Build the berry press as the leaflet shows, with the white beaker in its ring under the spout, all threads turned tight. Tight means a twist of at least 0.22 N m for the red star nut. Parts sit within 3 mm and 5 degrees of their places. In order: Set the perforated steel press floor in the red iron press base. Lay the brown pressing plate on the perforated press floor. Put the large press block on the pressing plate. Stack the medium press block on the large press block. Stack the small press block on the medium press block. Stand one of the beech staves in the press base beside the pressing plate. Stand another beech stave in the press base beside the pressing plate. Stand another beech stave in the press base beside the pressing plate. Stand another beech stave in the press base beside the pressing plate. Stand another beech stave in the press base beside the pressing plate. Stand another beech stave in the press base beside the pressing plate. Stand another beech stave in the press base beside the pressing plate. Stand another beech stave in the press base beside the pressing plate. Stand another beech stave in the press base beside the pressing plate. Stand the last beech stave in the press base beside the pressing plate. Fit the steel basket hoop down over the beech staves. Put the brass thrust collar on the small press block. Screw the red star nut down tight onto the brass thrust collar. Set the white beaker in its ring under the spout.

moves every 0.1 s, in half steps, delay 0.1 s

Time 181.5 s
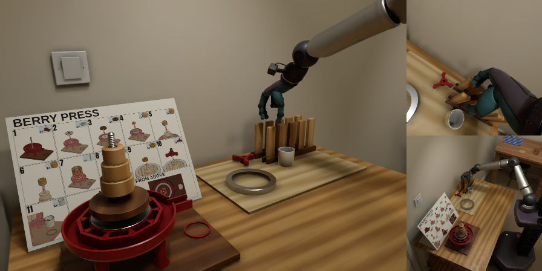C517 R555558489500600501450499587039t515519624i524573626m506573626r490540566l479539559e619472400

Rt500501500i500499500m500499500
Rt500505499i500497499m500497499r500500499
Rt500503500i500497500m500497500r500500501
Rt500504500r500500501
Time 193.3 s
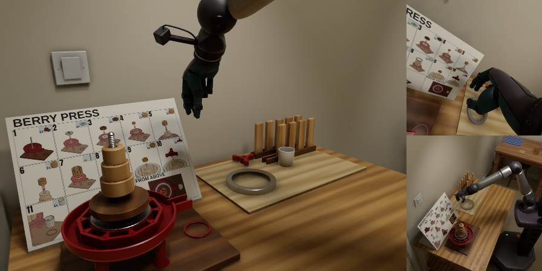C517 R496537425498600501468498595026t515527624i523567625m506567625r490540566l479539560e582445366

R595510591500494500500
R595512591500494500500
R595514591500494500500
R595516591499494498500e554516546
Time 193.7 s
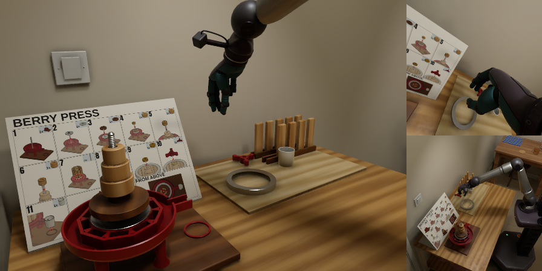C517 R513539441498600501464499593026t515527624i523567625m506567625r490540566l479539560e590445371

R594516589499492498500e558522550
R592518590500492500500e562526553
R594518589500492500500e561530551
R592520590500494500500e562536553
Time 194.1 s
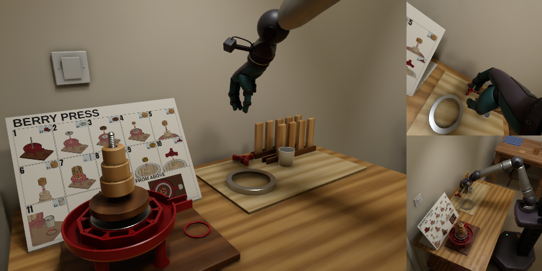C517 R531543459499600500459499591026t515527624i523567625m506567625r490540566l479539560e601450380

R594522589500494500500e564542554
R592524590500494500500e567548555
R593526587500494500500e569556554
R591528588502494499500e568562552
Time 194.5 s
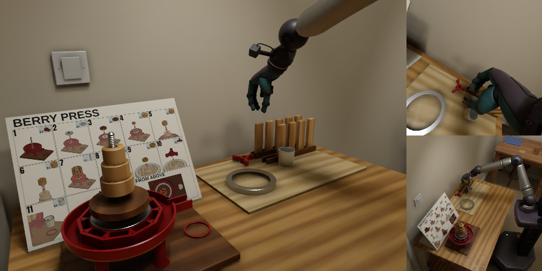C517 R545547474499600500456500590026t515527624i523567625m506567625r490540566l479539560e613458390

R589530584502492499500e563568550
R583532581502492499500e557570547
R570534567500494500500
R555532552500496500500
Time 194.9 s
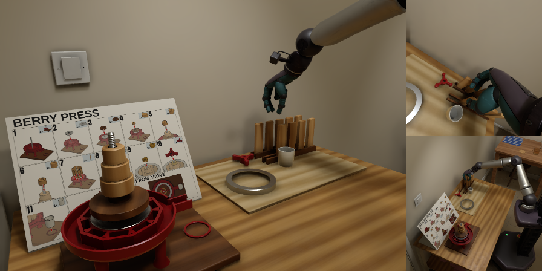C517 R562553490500600500452500588026t515527624i523567625m506567625r490540566l479539560e623470398

R537528533
R522524519
R510514507
R504506500
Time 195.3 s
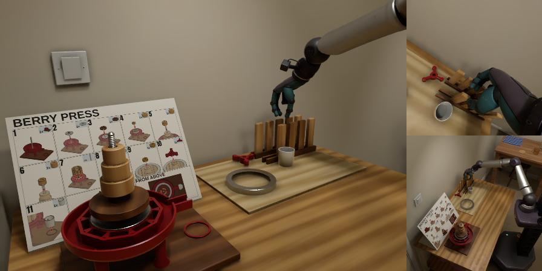C517 R567558495500600500451500587026t515527624i523567625m506567625r490540566l479539560e626476401

hold
hold
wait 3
R498498496
R496498495
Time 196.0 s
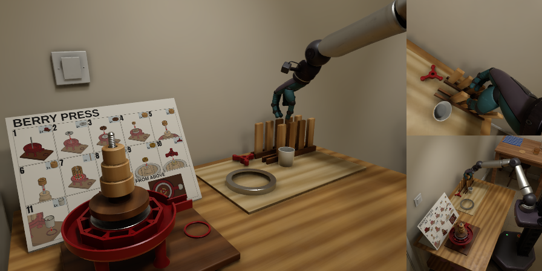C517 R567558495500600500451500587026t515527624i523567625m506567625r490540566l479539560e626476401

hold
R497496495
hold
hold
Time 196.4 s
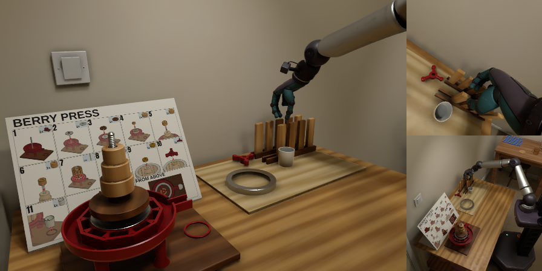C517 R567558495500600500451500587026t515527624i523567625m506567625r490540566l479539560e626475401

R501498497
R501500497
R499510498
R499520498
R499534498500498500500
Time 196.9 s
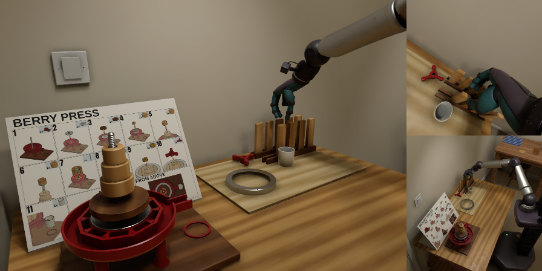C517 R567560495500600500451500587026t515527624i523567625m506567625r490540566l479539560e625476401

R499542498
R499538498
R499528498
R499514498
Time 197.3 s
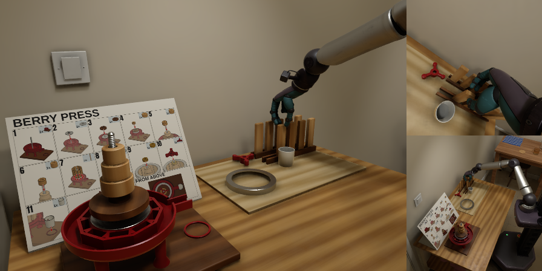C517 R566566495500600500450500587026t515527624i523567625m506567625r490540566l479539560e625479403

hold
hold
hold
Rt500503500i500496500m500496500
hold
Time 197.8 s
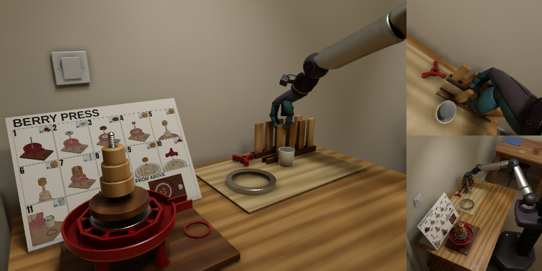C517 R566567495500600500450500587025t515527624i523567625m506567625r490540566l479539560e625480403

Rm500496500
Rt500503500i500496500m500496500
Rm500496500
Ri500496500m500496500
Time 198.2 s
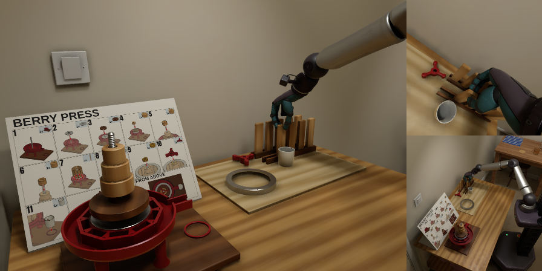C517 R566567495500600500450500587016t515531624i523562625m506561625r490540566l479539560e625480403

Rt500503500i500496500m500496500
Ri500496500m500496500
Ri500496500
Rt500499500i500501500m501500500
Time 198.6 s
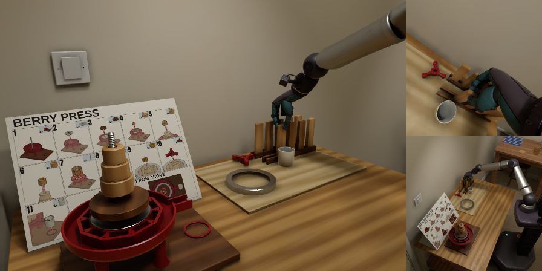C517 R566567495500600500450500587010t515532624i524557625m506557625r490540566l479539560e625480403

Rt500507498i499498499m500497498r500501499l500500499
Rt501515496i499495498m500494497r500500497l501500497
Rt502519494i499491497m499492496
Rr500500497
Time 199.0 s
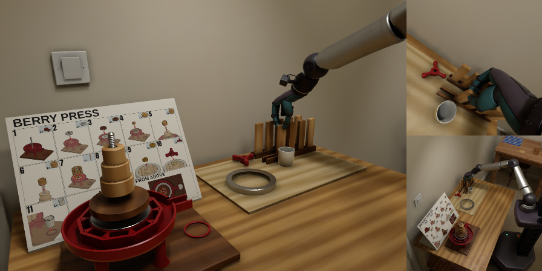C517 R566567495500600500450500587007t516535624i523558625m507557625r490540563l479539557e625480403

R501488497i498490496m499490496r500500497l501500497
R501474497
R498450496t501517494m499491496r500500497
R495426494r500500497l500500498
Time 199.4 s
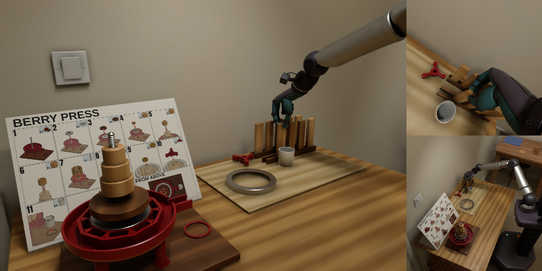C517 R566562495500600500450500587007t515535624i523557625m506556625r491540560l480539554e625478403

R481410478e502458475
R459404459501498502500e494446468
R439410440500494500500i499491497r499501498l500501499
R425418427500492500500
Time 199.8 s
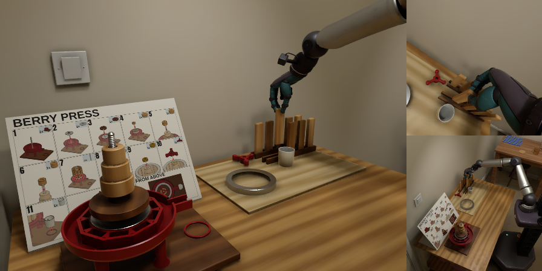C517 R560548490499600500449500586007t515535624i523557625m506556625r491540558l479539553e624469397

R416426418500492500500
R412434413500494500500r500502499l500501499
R411440411500494500500
R409446412500494500500e462456460
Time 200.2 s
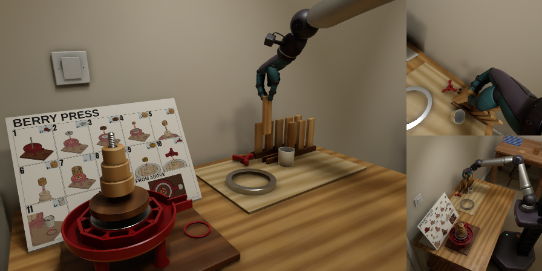C517 R545536475500600500445499584007t515535624i524557625m506556625r490542556l478541552e617457389

R408450410500492500500
R408454410
R407456408498494501500
R405458407498492501500
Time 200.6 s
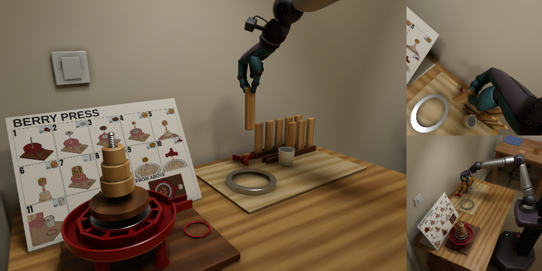C517 R528528459500600500442500582007t515535624i524557625m506556625r490542556l478541551e610450381

R405458409498492501500e457478469
R405460407500492500500e458482471
R406464406500494500500e457484474
R406466406500494500500e453488475
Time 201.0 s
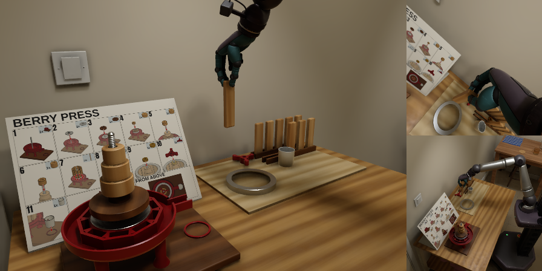C517 R511521443500600500439500579007t515535624i524557625m506556625r490542556l478541551e602447376

R405466407500494500500e451492479
R405468407500494500500
R405470407500492500500
R405470407501492502500
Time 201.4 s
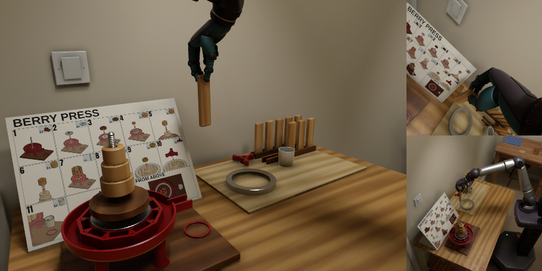C517 R494516427500600500436500576007t515535624i524557625m506556625r490542556l478541551e593445372

R405472407501492502500
R404474406500494500500e438512489
R405476407500494500500e433518493
R404478406500494500500
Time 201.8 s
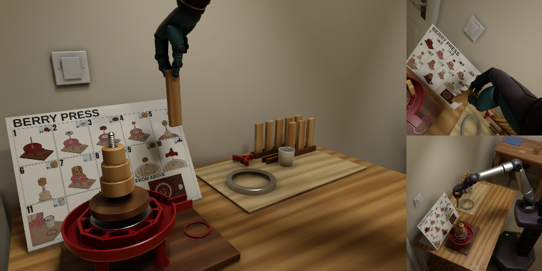C517 R474511409500600500432500573007t515535624i524557625m506556625r490542556l478541551e582447369

R405480407501492502500
R404484406501492502500
R405488407500492500500
R407492408500492500500
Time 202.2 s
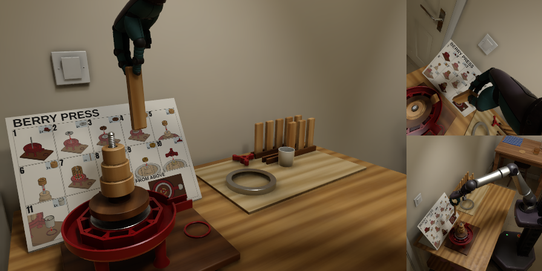C517 R459509394500600500429500570007t515535624i524557625m506556625r490542556l478541551e569451366

R418500421500494500500e425542480
R434508433499494503500
R456528456
R478550475
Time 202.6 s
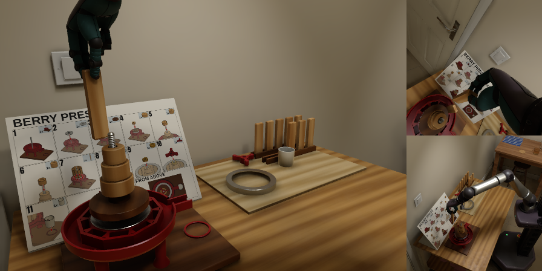C517 R445510382500600500426500568007t515535624i524557625m506556625r490542556l478541551e557458363

R493578490
R501602497500500500500
R503606501
R503598501e483524512
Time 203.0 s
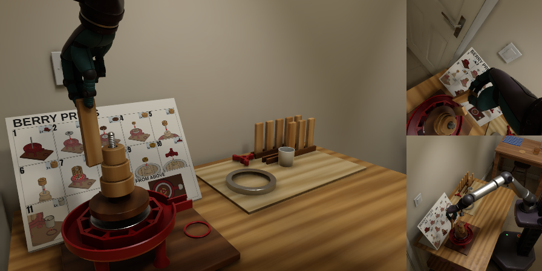C517 R444526381500600500426500568007t515535624i524557625m506556625r490542556l478541551e555460363

R504576500e488522512
R504552500
R504530500
hold
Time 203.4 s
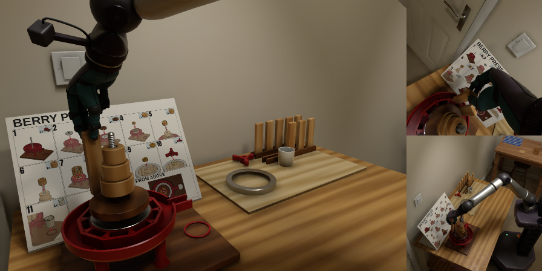C517 R444538381499600500426500568007t515535624i524557625m506556625r490542556l478541551e553463365

hold
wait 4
R506498504
hold
hold
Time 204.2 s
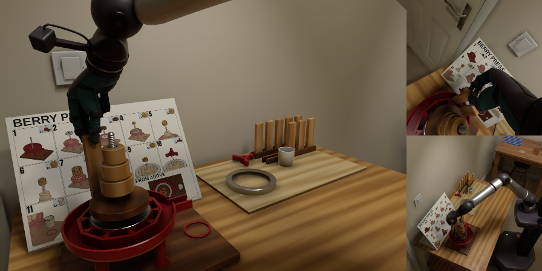C517 R444538381499600500426500568007t515535624i524557625m506556625r490542556l478541551e553463365

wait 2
R504498500
R509500496500498500500t502518493i498490496m500492496r499501499l500501499
R512500492498496501500
R514502492
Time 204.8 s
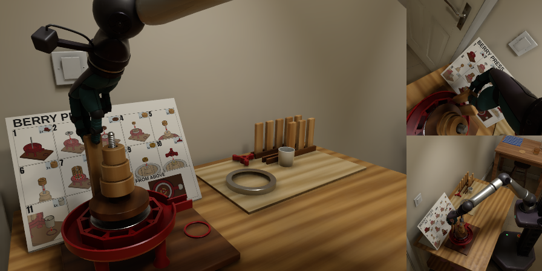C517 R445539381499600500426500567007t515535624i524557625m506556625r490543556l478542551e554462365

R512504492498496501500
R508506494
R505508497
R504512498
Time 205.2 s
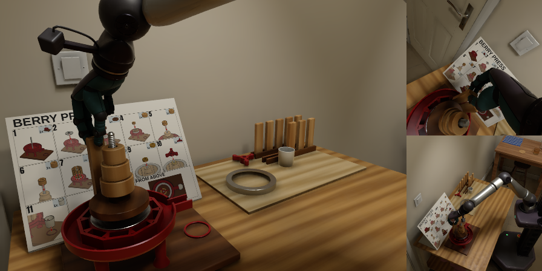C517 R446540379499600499425500566007t515535624i524557625m506556625r489543555l478542551e555462365

R503512501
R503512501
R503512501
R504512498
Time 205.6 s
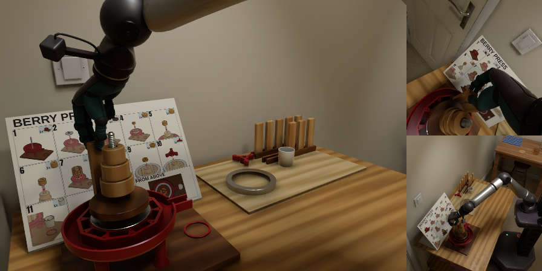C517 R446543380499600499425500566007t515535624i524557625m506556625r489543555l478542551e554462365

R504512498
R504512498
R503512501
R503512501
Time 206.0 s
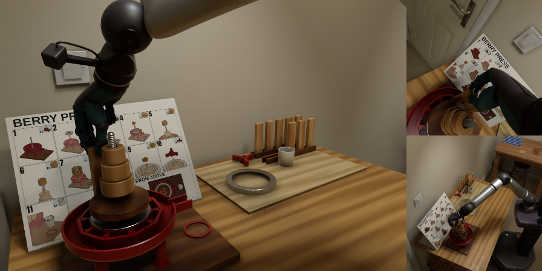C517 R446545379499600499425500566007t515535624i524557625m506556625r489543555l478542551e554463365

R503508501
hold
hold
hold
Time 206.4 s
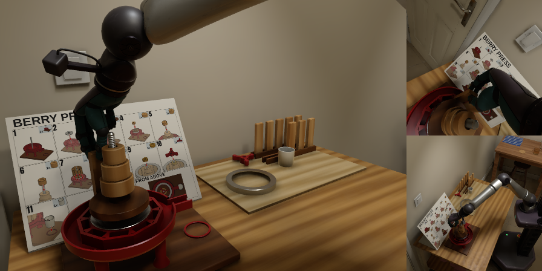C517 R446546379499600499425500566007t515535624i524557625m506556625r489543555l478542551e553463365

R504500500t502512496i499494498m500495498
R504498500t500503499i500498499m500499499
R503484501t500498500i500502500m500502500
R505468502t500497500i500504500m500504500
R517456512t500494500i500508500m500508500r500500501l500500501
R532454527501502502500t500492500i500509500m500509500r500499504l500498504
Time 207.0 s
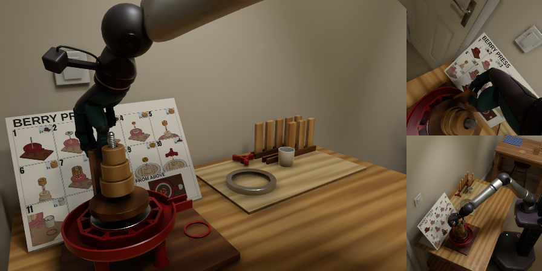C517 R447542380499600499425500566015t515531624i524561625m507561625r489543556l478542551e555462365

R556462551500504500500t500495500r501497505l500499503e551470521
R577468572500506500500r500498506l501499504e565464527
R594480585500508500500r500499503e575464529
R601486590500508500500r500500502l501498504
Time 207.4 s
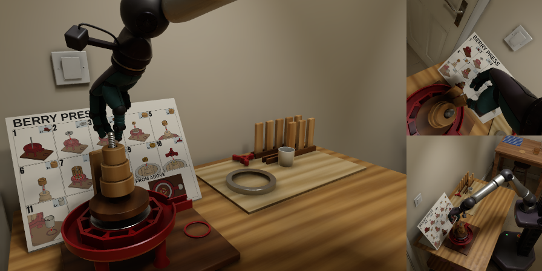C517 R457537389499600499426500568026t515526624i524568625m507568625r490540561l478541555e566455369

R601492590500508500500r500500502
R602496592500506500500l501499503
R602500592500506500500r500500502
R602502594500508500500r500500502e569486521
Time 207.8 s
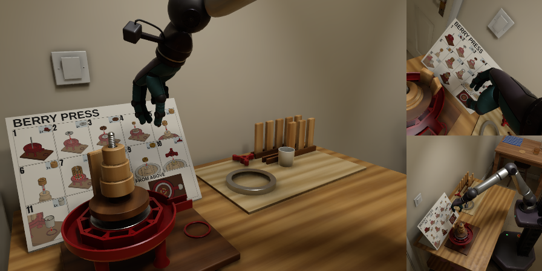C517 R476536407498600500430499571027t515526624i524568625m507568625r490540564l479539559e579450372

R602504594499508498500r500500502l500500501
R602506592499508498500
R602506592500506500500
R602508592500506500500
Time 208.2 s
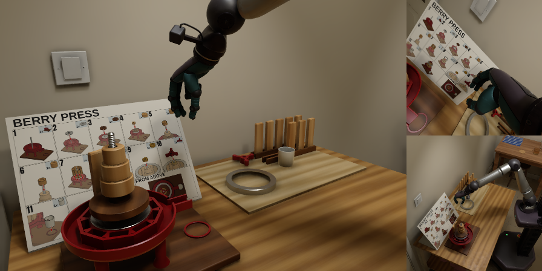C517 R492537422499600499433500574027t515526624i524568625m507568625r490540566l479539559e590449375

R602508592500506500500e561504527
R601510590500508500500e560510530
R599512591500508500500
R601514590500508500500
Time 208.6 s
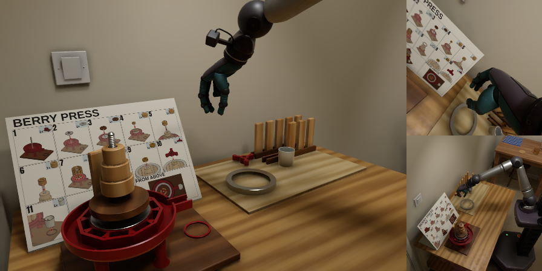C517 R509539438499600499436500577027t515526624i524568625m507568625r490540566l479539560e601450380

R601514590500506500500
R602514592500506500500
R602516592500506500500e559532537
R599516591500508500500e559536537
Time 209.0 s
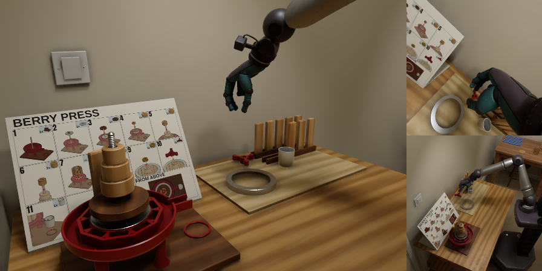C517 R529542457499600499439500580027t515526624i524568625m507568625r490540566l479539560e611454385

R598516589502508499500e558540535
R598518589502508499500
R598520589502508499500
R599522591500508500500
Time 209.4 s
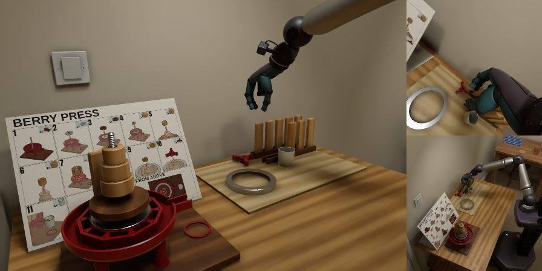C517 R545545471499600500443500582027t515526624i524568625m507568625r490540566l479539560e621461391

R598524589500506500500
R597526587500506500500
R596528586502508499500e540564534
R592530581502508499500
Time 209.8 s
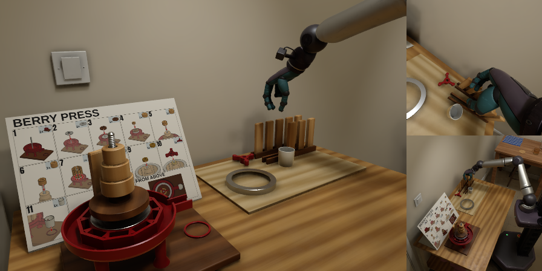C517 R562550487499600499446500584027t515526624i524568625m507568625r490540566l479539560e629471398

R578532570502506499500
R563532555500506500500
R541528536
R525524521
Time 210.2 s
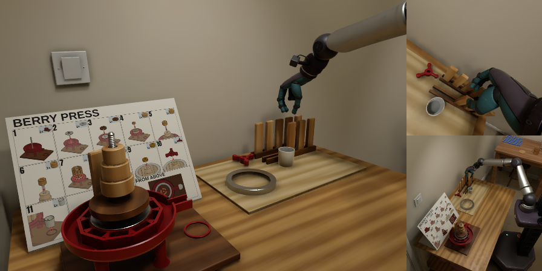C517 R576556500499600499450500587027t515526624i524568625m507568625r490540566l479539560e632481402

R512514508
hold
R501500497
hold
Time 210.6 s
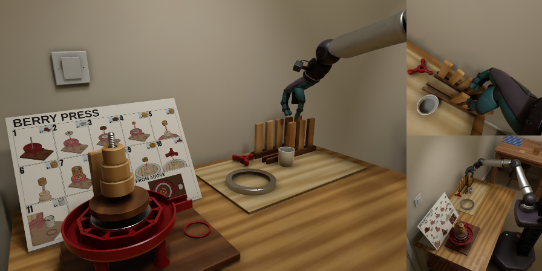C517 R578558502499600499450500587027t515526624i524568625m507568625r490540566l479539560e633483403

hold
hold
hold
R497498495
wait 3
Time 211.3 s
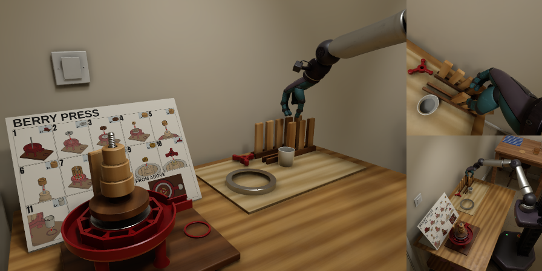C517 R577558501499600499450500587027t515526624i524568625m507568625r490540566l479539560e633483403

R498506496
R498518496
R498532496502500499500
R499540498
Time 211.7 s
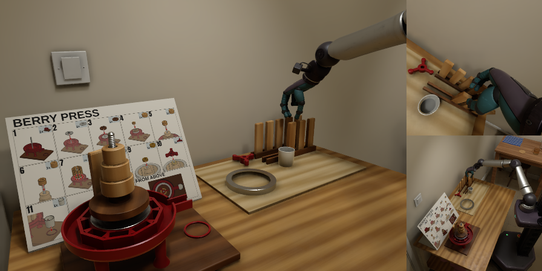C517 R577561501499600499450500587027t515526624i524568625m507568625r490540566l479539560e632484404

R501536497
R500528496
R500516496
hold
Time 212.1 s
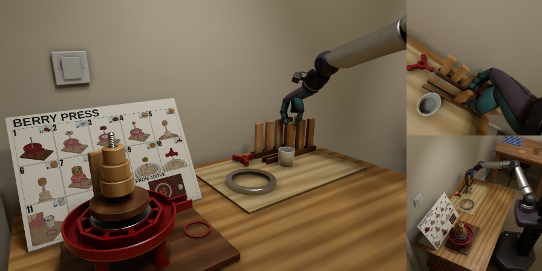C517 R577567501500600500450500587027t515526624i524568625m507568625r490540566l479539560e632486405

hold
hold
Rt500503500i500496500m500496500
hold
Rm500496500
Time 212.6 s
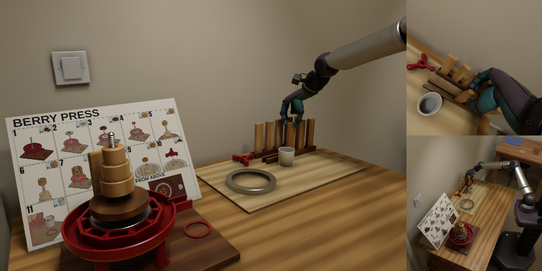C517 R577567501500600500450500587022t515528624i524565625m507565625r490540566l479539560e632486405

Rt500502500i500496500m500496500
Rt499502500i500496500m500496500
Ri500496500m500496500
Rt500503500i500496500m500495500
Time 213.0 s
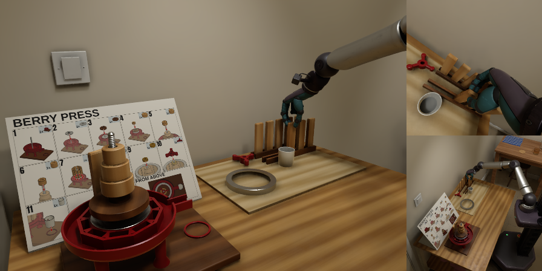C517 R577567501500600500450500587015t515530624i524561625m507560625r490540566l479539560e632486405

Ri500496500m500495500
Rt500503500i500496500
Rt500503501
Rt500505499i499498499m499498499
